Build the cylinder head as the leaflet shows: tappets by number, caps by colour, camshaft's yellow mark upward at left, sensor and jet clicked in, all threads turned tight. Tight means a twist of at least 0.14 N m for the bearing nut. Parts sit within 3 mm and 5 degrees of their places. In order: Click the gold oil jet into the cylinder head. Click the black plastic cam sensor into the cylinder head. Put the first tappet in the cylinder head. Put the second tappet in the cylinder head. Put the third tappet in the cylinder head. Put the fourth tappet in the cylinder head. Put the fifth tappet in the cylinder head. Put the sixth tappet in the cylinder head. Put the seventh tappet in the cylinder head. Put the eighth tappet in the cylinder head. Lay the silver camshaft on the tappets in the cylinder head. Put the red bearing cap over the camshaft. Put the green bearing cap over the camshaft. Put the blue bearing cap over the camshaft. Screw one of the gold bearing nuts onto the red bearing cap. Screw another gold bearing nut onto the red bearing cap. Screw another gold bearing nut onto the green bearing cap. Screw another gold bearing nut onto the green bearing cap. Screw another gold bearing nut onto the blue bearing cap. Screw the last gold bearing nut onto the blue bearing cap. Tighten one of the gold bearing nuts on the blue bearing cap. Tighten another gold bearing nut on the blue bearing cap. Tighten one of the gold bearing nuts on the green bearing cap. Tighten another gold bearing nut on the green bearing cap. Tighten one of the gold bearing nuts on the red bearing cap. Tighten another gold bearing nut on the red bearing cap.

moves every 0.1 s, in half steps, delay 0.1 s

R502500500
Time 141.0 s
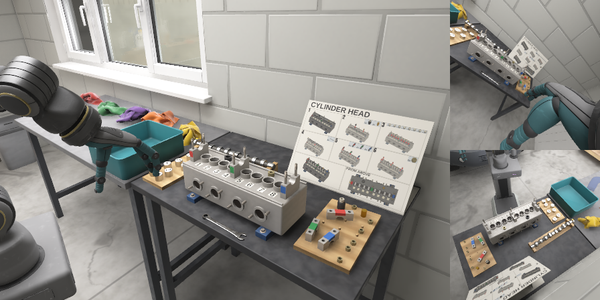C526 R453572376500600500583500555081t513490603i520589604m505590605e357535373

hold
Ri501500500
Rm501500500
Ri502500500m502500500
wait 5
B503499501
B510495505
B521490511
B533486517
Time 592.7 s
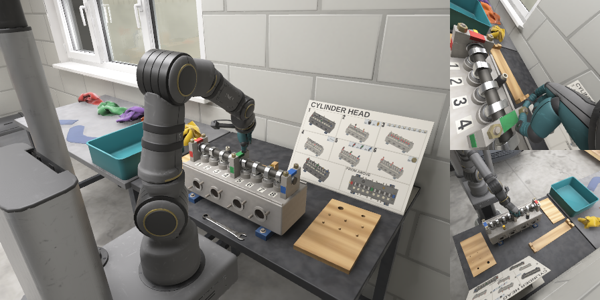C526 R510615484500600500525500597002t513529591i515550592m506537554e474532396

hold
hold
R502500500500510500500
R502500500500518500500
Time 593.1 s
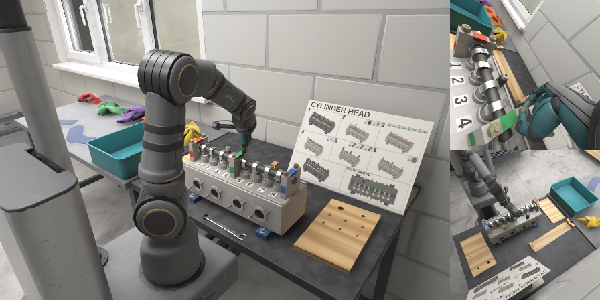C526 R510615484500600500523500597002t513529591i516550592m506537554e474532396

R502500500500524500500
R502500500500526500500
R502500500500526500500
R502500500500524500500t508527478m500501499
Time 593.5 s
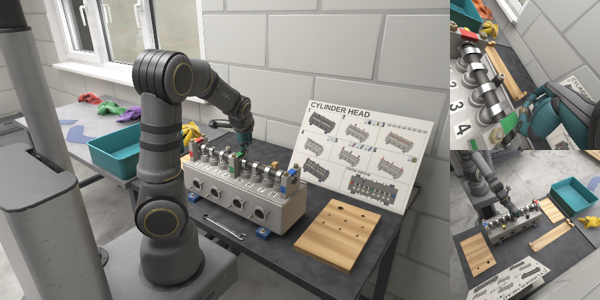C526 R510615484500600501538499592002t512529591i516550592m506537554e471532396

R502500500500516500500
hold
hold
hold
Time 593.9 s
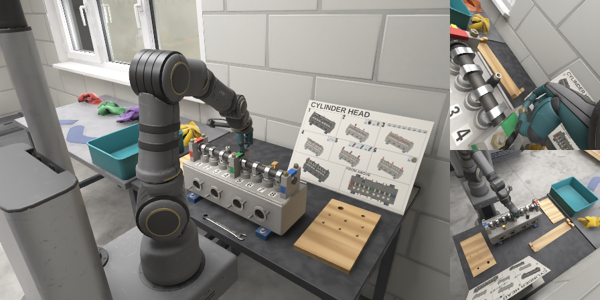C526 R510615483500600501544499590003t513529591i516550592m506538553e470532396

Rt506522485i505477482
Rt502508496i501491495
Rt500499500i500501500
Rt500499500i500502500
Rt500498500i500503500
R502496500t501498500i500503500
R502484500t501495500i500506500m500500501
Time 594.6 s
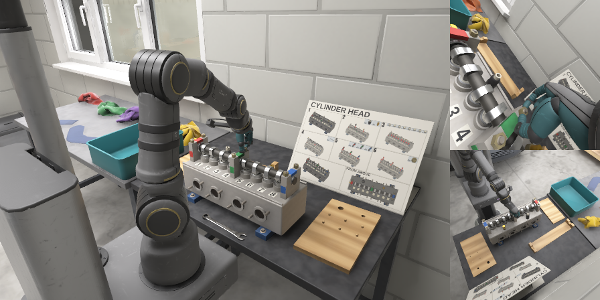C526 R510615484500600501545499589006t512526591i515551592m506538553e470532396

R502472500t501492500i499508500m500499505
R500466496498486500500t501494500
R495468492498472500500m500500505
R491476487498460502500m500500505
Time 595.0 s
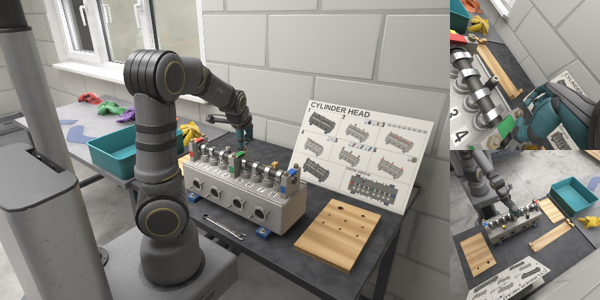C526 R510611483500600500543499590016t513520591i515558592m506537556e468532396

R487484485500456502500
R487492483500456500500m500499503e486500501
R487496483500456500500e490500503
R487498483500456500500t500501500
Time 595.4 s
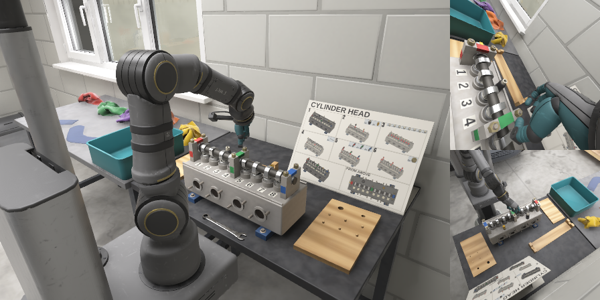C526 R508607480500600500515500599017t514519591i514560592m506537562e464532395

R485498483502454500500
R485500481500454500500
R484500479500456500500
R485502481498456502500
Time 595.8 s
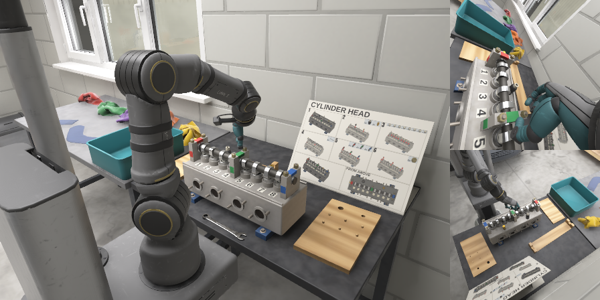C526 R505607477500600500487500599016t514520591i514560592m506536562e465532395

R485506481500456502500
R489512487500462500500
R493516490500472500500
R498516496498484500500
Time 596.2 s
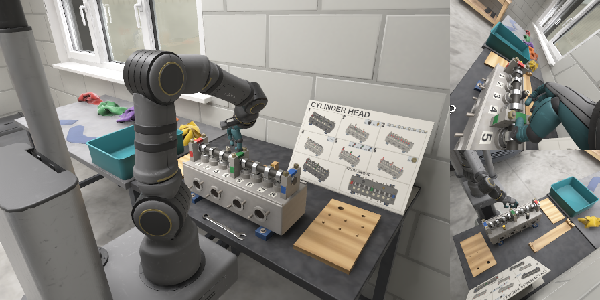C526 R502609474500600500462500593016t514520591i514560592m506536562e470532395

R500512498
hold
R502502500
R502502500
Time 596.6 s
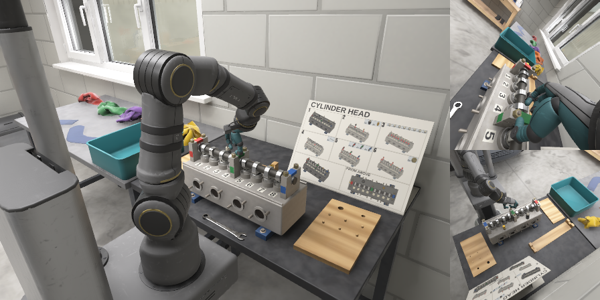C526 R502611474500600500458500591016t514520591i514560592m506536562e473532394

hold
hold
hold
R500506498t500502500i500497500
R500514498t500505500i500494500
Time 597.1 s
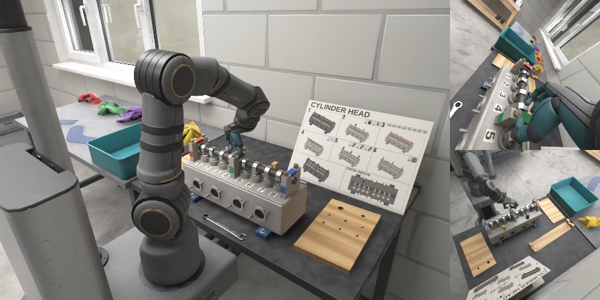C526 R502611474500600499458500591016t514520591i514560592m506536562e473532394

R500518498
R502518500i501494500
R500512500i501494500
Rt501501500i501494500
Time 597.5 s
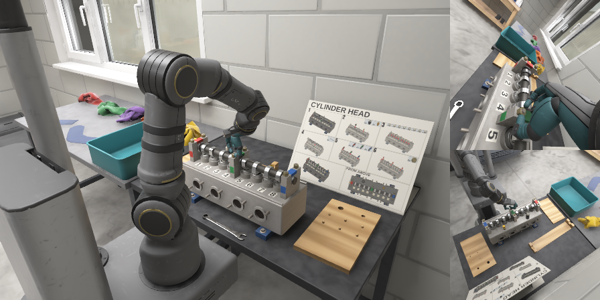C526 R501614474500600499458500591008t514524591i515553592m506536562e475533394

R500502500t501502500i501494500
Rt500503499i500500499
Rt500504500
Rt500504498i501493497
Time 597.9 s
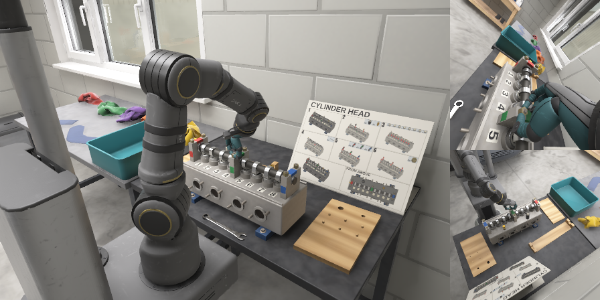C526 R501615474500600499458501591004t515526591i515550592m506536562e475533394

R502500500t502515491i504482489m500500498
R502500500500498500500t503524482i506474479m500500497
Rt504527479i507473475
Rm500500497
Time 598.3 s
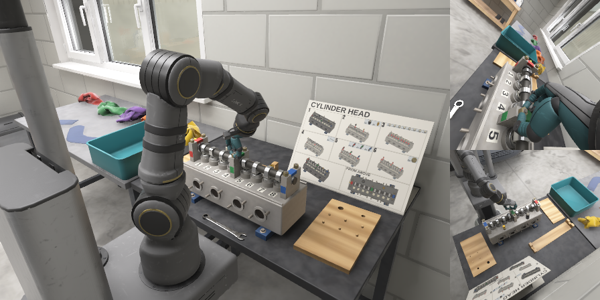C526 R501615474500600499458500591003t515527590i515549592m506536560e475533394

Ri507472474m500500497
Rt504527478
Rm500500497
hold
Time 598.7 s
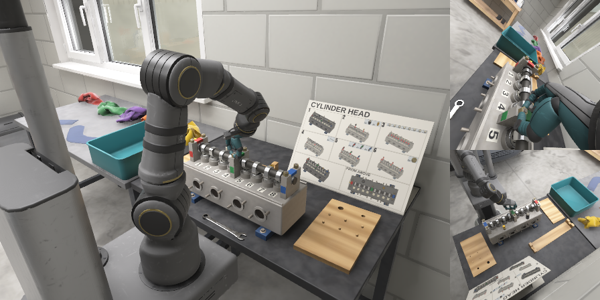C526 R501614474500600500457500590002t515529591i515549593m506536556e475533394

hold
Rm500501498e513502489
Re523504482
Re530504478
Re532506478
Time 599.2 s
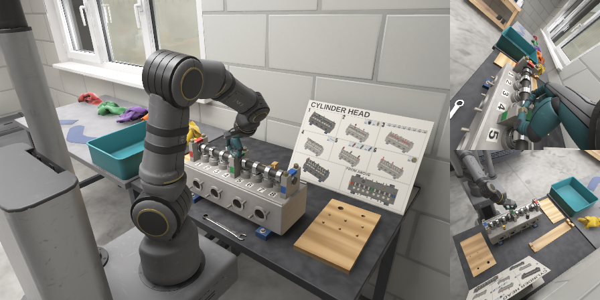C526 R501614474500600499457500590002t515529591i515549593m506537554e477533393

R502500500500508500500
R502500500500520500500e481496493
R502500500500528500500
R502500500500532500500e460492501
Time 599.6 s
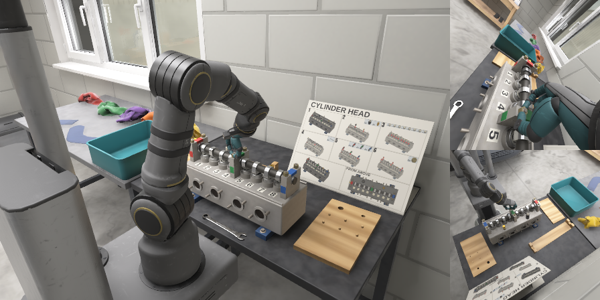C526 R501614474500600500464500593002t515529591i516549593m506537553e477533390

R502502500500532500500
R502502500500532500500
R502502500500532500500
R502502500500532500500
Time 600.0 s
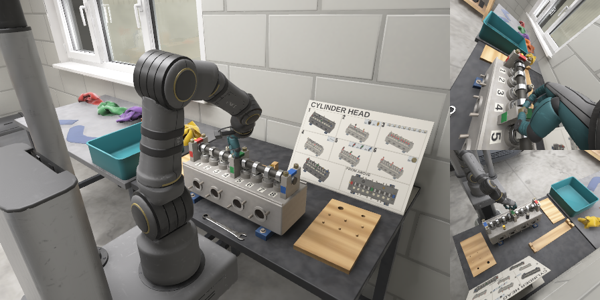C526 R501614474500600500483500598002t514529591i516549593m506537553e474532387

R502502500500532500500
R504502500500532500500
R504502500500532500500
R504502500500532500500
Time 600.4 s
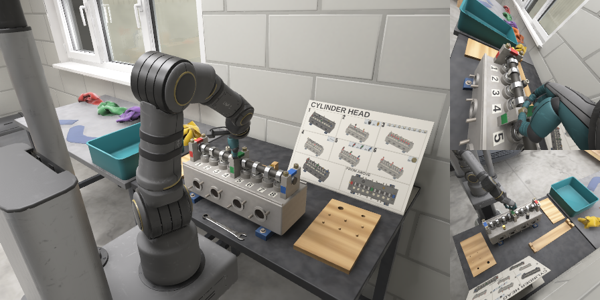C526 R501614473500600500500500600002t514529591i516549593m506537553e474532385

R504502500500526502500
R504502500498520502500
R504502500498514500500
R504502500498512500500
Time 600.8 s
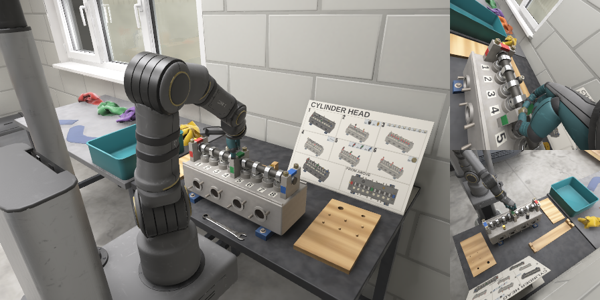C526 R501614473500600501516499599002t513529591i516549593m506537553e472532384

R504502500500510500500
R504502500500512502500
R502500500500500500500
hold
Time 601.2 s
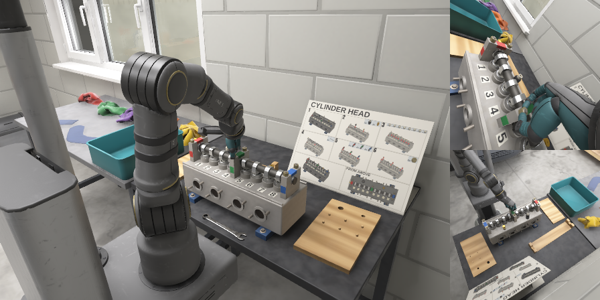C526 R501614473500600501524499597002t513529591i516549593m506537553e471532383

hold
hold
hold
R502500500500512500500
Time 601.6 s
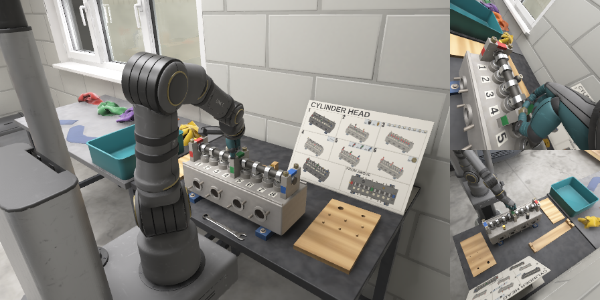C526 R501614473500600501521499598002t513529591i516549593m506537553e471532383

R504500500500522500500
R504500500500530500500
R504500500498530502500
R504500500500522502500
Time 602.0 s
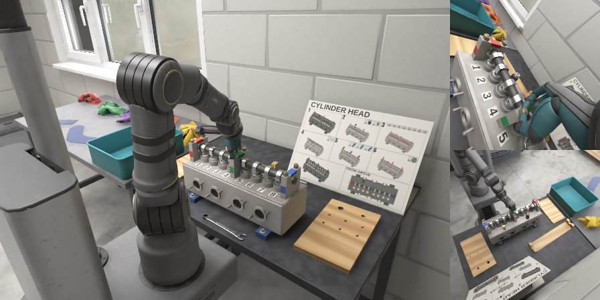C526 R501614473500600501533499594002t512529591i516549593m506537553e469532383

hold
R504500500500504500500
hold
Rt508527477m500501499
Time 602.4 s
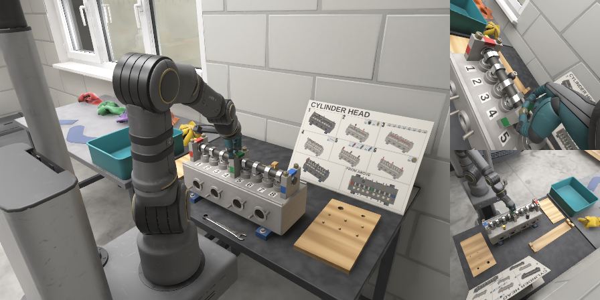C526 R501614473500600501539499592002t512529591i516549593m506537553e467531384

Rt507522485i505476481m500500499
Rt502509496i501490495m500499500
Rt500499500i500501500m500499501
Rt500499500i500502500
Rt500498500i500503500
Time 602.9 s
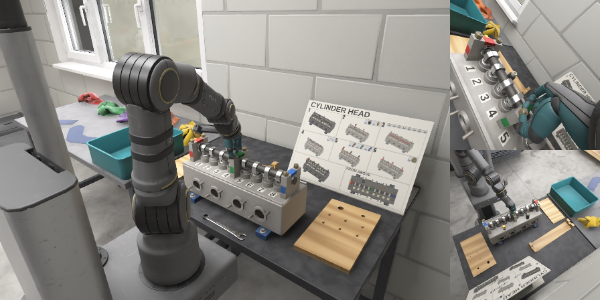C526 R501614473500600501540499592004t511527591i516550593m506537553e467531384

Rt500498500i500503500
R502496500t501495499i500506499m500500501
R502482500t502492499i499509499m500500505
R498468502500498500500i499507499m500499506
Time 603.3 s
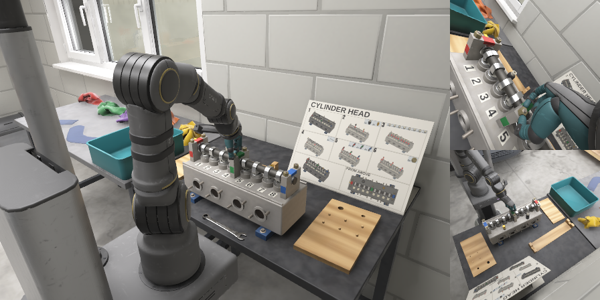C526 R502614473500600501540499592010t512524591i516555592m506537554e467531384

R481464517500486500500t502497500i499503499m500500505
R462470535498472500500m500500504
R449480546498462500500
R447490548500456500500
